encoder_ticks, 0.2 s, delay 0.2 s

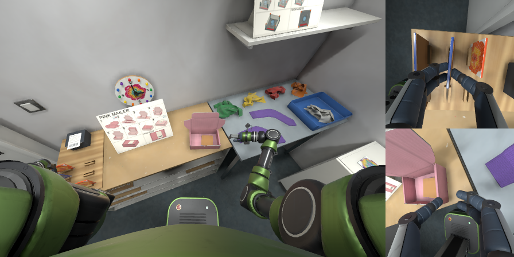R joints 29 7 90 72 -105 71, 534 -264 921, 36 45 -82, 4 -88 -47, 26, tips 0 -22 146, 12 21 147, -12 21 147. L joints 74 21 83 27 -70 118, 273 790 926, -7 24 -97, 95 32 1, 0, tips 0 9 144, 12 -9 146, -12 -8 147. Torso joints 693. Base. Camera 103 4 1686, 55 1 -83, 1 -100 0
2378,2129,3069,2869,853,2861,26,0,-22,146,12,21,147,-12,21,147,2891,2285,2991,2356,1251,3387,0,0,9,144,12,-9,146,-12,-8,147,693,0,0,2048

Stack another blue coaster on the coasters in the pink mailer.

2378,2129,3069,2869,853,2861,26,0,-22,146,12,20,147,-12,21,147,2866,2158,3194,2483,1129,3345,0,0,-5,137,12,3,141,-12,4,141,693,0,0,2048
